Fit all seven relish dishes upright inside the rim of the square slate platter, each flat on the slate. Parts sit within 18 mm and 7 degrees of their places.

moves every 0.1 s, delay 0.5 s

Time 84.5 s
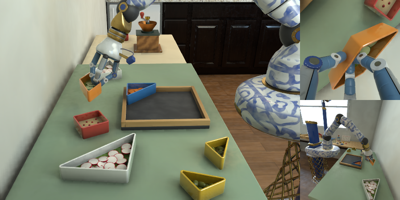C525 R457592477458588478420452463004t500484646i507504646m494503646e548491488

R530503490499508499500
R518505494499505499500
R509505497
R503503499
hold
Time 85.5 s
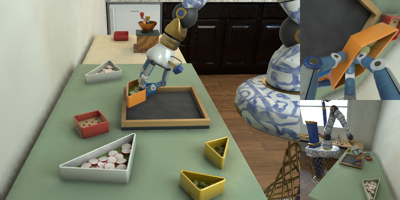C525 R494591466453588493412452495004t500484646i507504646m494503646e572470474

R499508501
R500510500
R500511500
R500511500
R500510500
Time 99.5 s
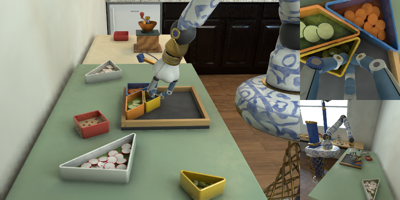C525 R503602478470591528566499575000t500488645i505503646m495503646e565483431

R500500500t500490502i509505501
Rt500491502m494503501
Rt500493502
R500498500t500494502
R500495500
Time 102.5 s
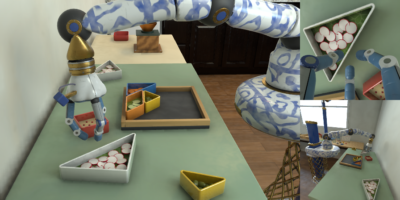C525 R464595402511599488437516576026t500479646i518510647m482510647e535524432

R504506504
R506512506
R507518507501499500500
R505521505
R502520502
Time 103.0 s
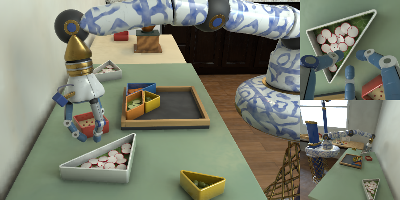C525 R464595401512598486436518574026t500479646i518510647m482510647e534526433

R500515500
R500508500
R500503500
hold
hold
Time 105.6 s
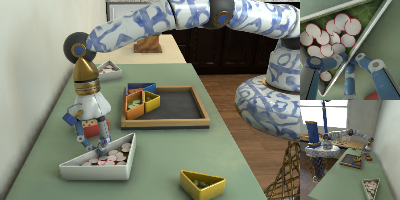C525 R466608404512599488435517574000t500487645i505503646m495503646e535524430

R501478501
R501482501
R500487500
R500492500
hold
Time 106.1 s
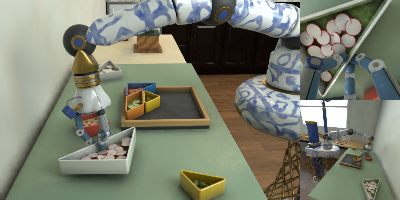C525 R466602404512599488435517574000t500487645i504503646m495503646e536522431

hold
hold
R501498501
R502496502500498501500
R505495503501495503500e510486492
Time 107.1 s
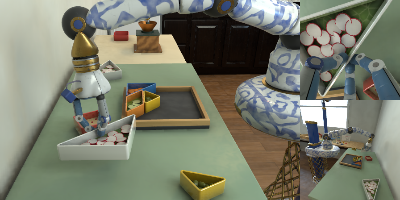C525 R467594405510599489432515572000t500487645i504503646m495503646e539515430

R521493520500469501500
R521495521500469500500
R522497520500468500500
R523496520500468500500
R523496521500468500500
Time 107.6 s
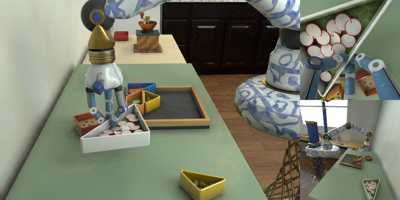C525 R473590411504600494410506543000t500487645i504503646m495503646e546503429

R522496521500468500500
R522497521500467500500
R522497521501467500500
R522496520501468500500
R521495520501468499500
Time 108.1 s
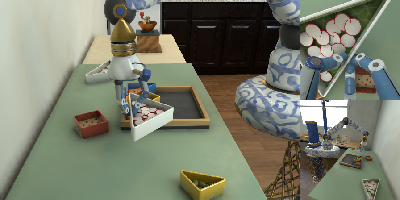C525 R486588422506600497401505484000t500487645i505503646m495503646e554490435

R521495521501468499500
R522495521501468500500
R522495520501469500500
R520495519501470500500
R517495517501473500500
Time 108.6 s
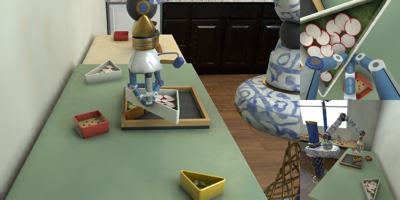C525 R498587434506600501430505429000t500487645i504503646m495503646e561480444

R515495514501478500500
R512496511501483499500
R508497508501488499500
R504498504500493500500
R502498502501497500500
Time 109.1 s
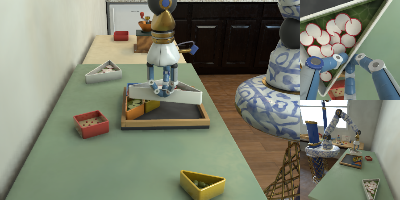C525 R509585445504600504482505402000t500487645i505503646m495503646e569472453

hold
hold
R497503494501501500500
R495507489e493505490
R494509488
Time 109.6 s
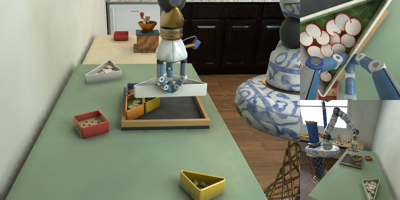C525 R514584449503600505506505400000t500487645i505503646m495503646e574469457

R495509490501500501500
R496509492501501501500
R497510492
R497508495501500500500
R498506498
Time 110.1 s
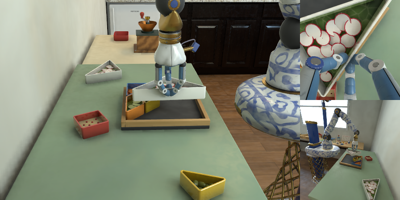C525 R512587446504600506506506400000t500487645i505503646m495503646e572470455

R500506499
R500507499
R500509500
R500511501
R500511501
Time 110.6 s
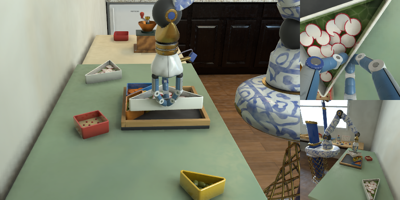C525 R510592443503600507505507400000t500487645i504503646m495503646e567473451

R500509500
R499508499
R499508499
R498506499
R497503499
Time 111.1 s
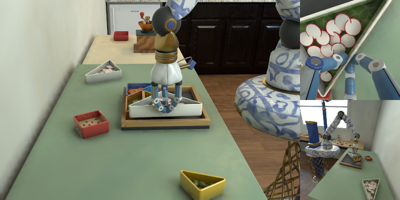C525 R510598442503600507506507400000t500487645i504503646m495503646e564476450

R498502499
R499501499
hold
R499500500
hold
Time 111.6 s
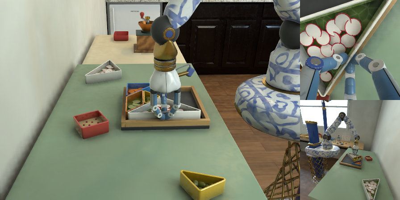C525 R509603442503600507506507400000t500487645i504503646m495503646e561478449

hold
R499502500t500515492i480488485m519489486
R499501500t500501500i499500500m501500500
Rt500499500i501501500m499501500
Rt500499500i501501500m499501500
Rt500499499i502501500m499501500
Rt500499499i502502500m498501500
Rt500493499i510506500m490506500
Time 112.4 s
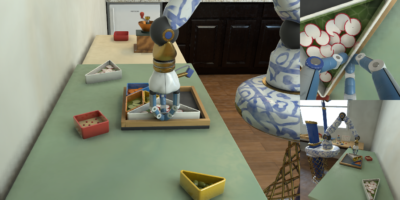C525 R509603442503600507506507400000t500487646i505502646m495503646e560479448

Rt500491500i513508500
Rt500493501i514509500m489507501
Rt500499501i511507501m491506502
R500499500t500503501m492505502
R500496500t500505500i500500501m493505502
R500490500i496498501
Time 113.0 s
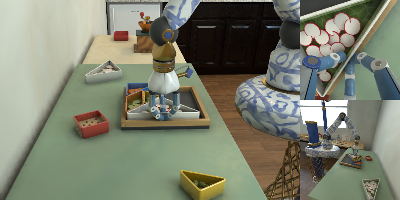C525 R509604442503600508506507400008t500482646i508504646m492504646e560479448

R500483500i495497500m501500500
R500480501t500499500i498499500
R499481503m502498500
R492486509500499501500m501499500
R479493517501498503500
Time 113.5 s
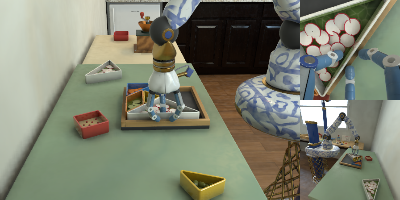C525 R509603442503600508506507400030t500478647i522513646m480511647e560479448

R467496528501496506500
R458496541501495511500
R456494551502494517500
R458492558503493521500
R461491562503493522500
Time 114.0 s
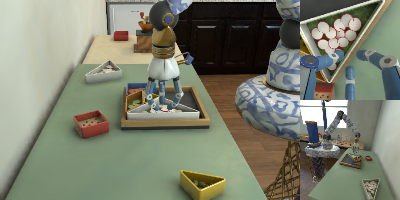C525 R507594444502600508506507400027t500479646i519511647m481511647e565475451

R463491563503493520500
R466494564505494516500
R472498564506494509500
R478502562506494501500e485516531
R482505558506495494500e480521525
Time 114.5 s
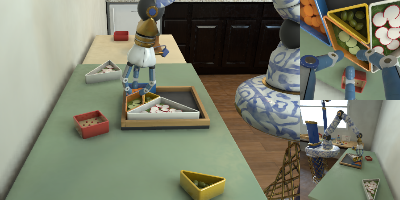C525 R485591467478597509514513402027t500479647i519511647m481511647e561476460

R483508555507496488500
R484511554507497484500
R488511550506497483500
R493509547506496485500
R496506540505496490500
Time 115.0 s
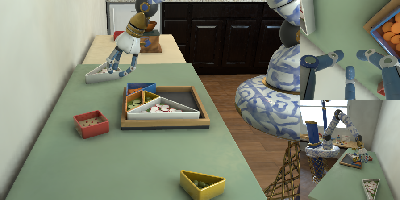C525 R468589501458590512523523406027t500479647i519511647m481511647e556481479

R497504530504497495500
R498502519503498499500
R500500510
R501499504501499500500
hold
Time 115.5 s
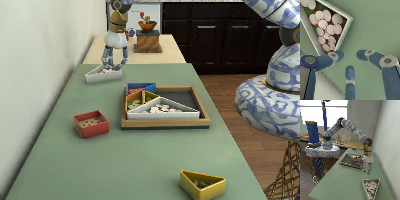C525 R461595530484597521538525411027t500479647i519511647m481511647e541500491

R500500500500500500500
R500500500
hold
R499501498
R497503496
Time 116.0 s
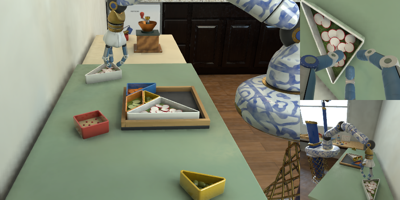C525 R461596540488596524543527414027t500479647i519511647m481511647e539507495

R495508494
R493515491
R493520492500501500500
R496521495
R499516499
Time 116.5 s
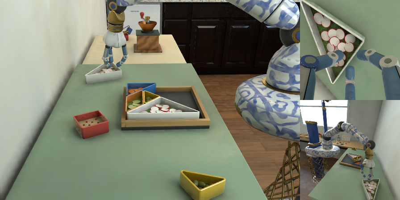C525 R461596539488596524543527414027t500479647i519511647m481511647e539507495

R500511500
R500505500
hold
hold
Rt500503500i497498500m503498500
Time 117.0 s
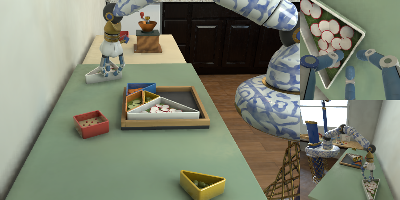C525 R458606536489596524542527413027t500479647i519511647m481511647e535513494

Rt500505500i495497500m504497500
Rm504497500
Rt500505500i495497500m505497500
Rt500505500i495497500m505498500
Rt500505500i495497500m505498500
Rt500499500i495497500m505497500
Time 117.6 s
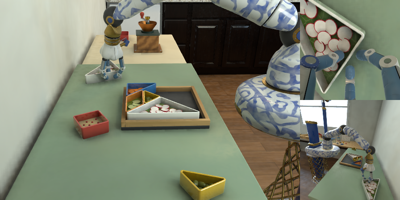C525 R458608536489596524542527413024t500480647i518510647m482510647e535514494

Ri495497500m505497500
Ri494497499m505497499
Ri495497499m505497499
Rt500508497i491495495m508495495
Rt500520490i478487483m522487484
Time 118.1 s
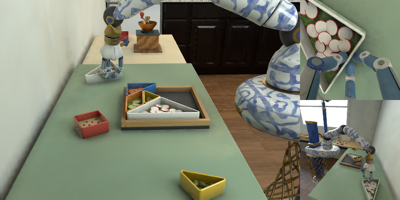C525 R458607536489596524542527413010t500486647i510506647m489507647e535514494

Rt500529481i467481468m532482469
Rt500530479i466480464m534480465
Rt500530479i466480465
R500498500m533481467
R500497500501500500500
R500493500t500529480
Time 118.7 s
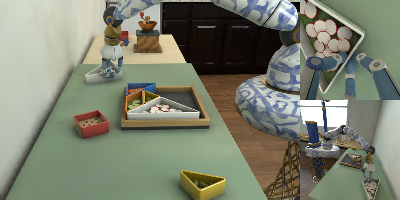C525 R458608536489596524542527413002t500486646i505503646m494503646e535514494

R500488500
R500483500
R500479500
R501478500
R501480500
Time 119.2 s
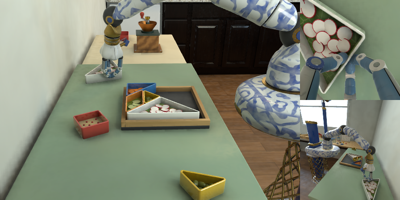C525 R458607536489597524542526413000t500487646i504503646m495503646e535514494

R500484500
R500489499
R500494499
hold
hold
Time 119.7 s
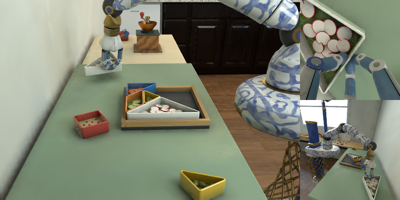C525 R458598536489596524542526413000t500487646i504503646m495503646e537510493

hold
R502498499500502500500
R504498496499505500500
R507497494498509501500
R511496490497515501500
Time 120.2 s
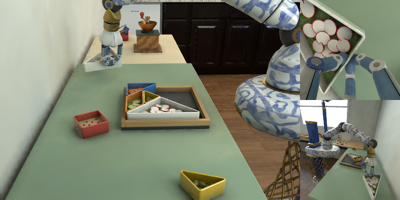C525 R458595536489597524542526413000t500487646i504503646m495503646e538508493

R515495486497521500500
R519495482498525500500
R522493479498529500500
R524491478499531500500
R524491478500532499500
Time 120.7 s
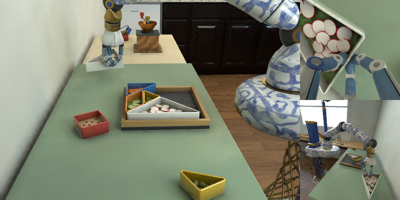C525 R460594534491597522532523408000t500487646i504503646m495503646e538507493

R524492478500532499500e504487477
R524494478500532499500
R525496477500533499500
R524497477500533499500
R524498478500533498500
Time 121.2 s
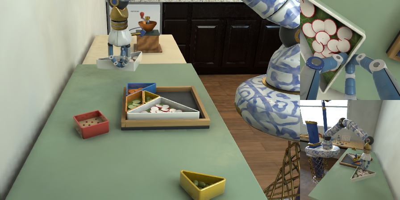C525 R472591523501598520481520404000t500487646i504504646m495503646e541498485

R524499479500532498500
R524499479500532499500
R525499478499532499500
R525500478499532498500
R524500479500532498500
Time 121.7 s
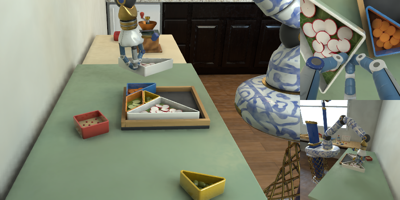C525 R486589511512598515428519434000t500488646i504504646m495503646e545490474

R524500478500532498500
R524500478499532499500e510491488
R524500479499532499500
R524500480499531498500
R521500483499526498500
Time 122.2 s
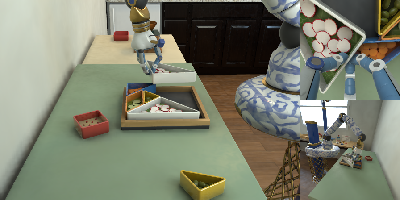C525 R499590499518598505403518488000t500488646i504504646m495503646e550485467

R518500485499523499500
R513500489499517499500
R509500493499511499500
R504500496499506499500
R502499498499503498500
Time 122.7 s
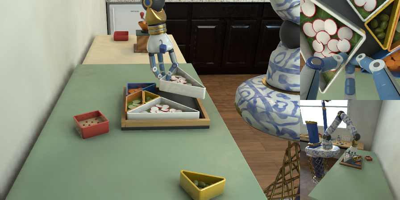C525 R512591487517598494412518545000t500488646i504504646m495503646e558478461

hold
R500499500
hold
hold
R501502501500499499500
